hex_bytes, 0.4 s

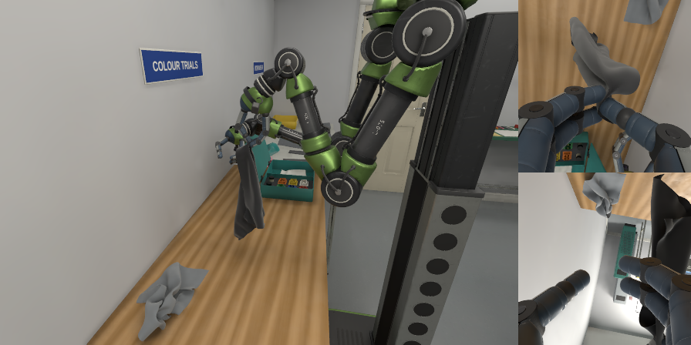R -121 326 936, -27 45 -85, 95 27 -16, 28, tips 0 -23 145, 12 22 146, -12 22 146. L -26 217 762, -16 98 6, -98 -17 12, 0, tips 0 4 142, 12 -7 145, -12 -8 145. Base. Camera 1494, 0 38 92, 100 0 0

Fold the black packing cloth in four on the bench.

84F8589464DD81782EC7D800800800800800800800800800800804803800800800FFF800800800800800800800800800800800800
